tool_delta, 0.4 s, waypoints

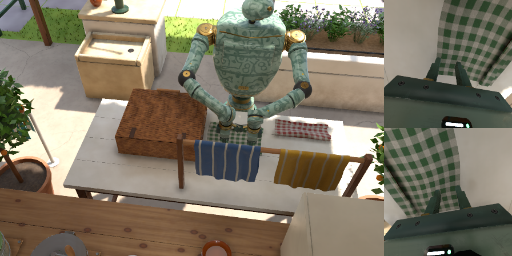R 168 1426 1231, 2 100 1, -14 1 -99, 36. L 303 1427 1209, -1 100 1, 14 0 99, 35. Base. Camera 1474, 0 73 68, 100 0 0

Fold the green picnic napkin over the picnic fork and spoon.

R499507535500500501500 L500495533 B500500500
